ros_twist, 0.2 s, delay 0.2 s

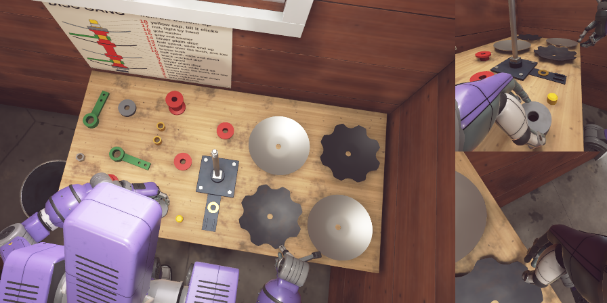R 244 -385 77, 59 25 -77, -70 -30 -64, 14, tips 15 32 124, 24 61 125, 6 61 125, -10 40 66. L 322 62 32, -44 -36 -82, -64 76 0, 39, tips 15 -8 125, 14 -82 125, 6 -44 65, -10 -41 58. Base. Camera 219 -202 1349, 25 4 -97, 17 -99 0

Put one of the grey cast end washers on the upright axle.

right_twist: {linear: {x: 0.000, y: 0.000, z: 0.000}, angular: {x: 0.00, y: 0.00, z: 0.00}}
right_gripper: {position: 0.014}
right_thumb: {thumb_x: 0.000, thumb_y: 0.000, thumb_z: 0.000}
right_index: {index_x: 0.000, index_y: 0.000, index_z: 0.000}
right_middle: {middle_x: 0.000, middle_y: 0.000, middle_z: 0.000}
right_ring: {ring_x: 0.000, ring_y: 0.000, ring_z: 0.000}
left_twist: {linear: {x: 0.048, y: -0.033, z: 0.231}, angular: {x: 0.00, y: 0.01, z: 0.02}}
left_gripper: {position: 0.024}
left_thumb: {thumb_x: 0.000, thumb_y: 0.000, thumb_z: 0.000}
left_index: {index_x: 0.000, index_y: 0.000, index_z: 0.000}
left_middle: {middle_x: 0.000, middle_y: -0.003, middle_z: -0.005}
left_ring: {ring_x: 0.000, ring_y: -0.005, ring_z: -0.005}
cmd_vel: {linear: {x: 0.000, y: 0.000}, angular: {z: 0.00}}
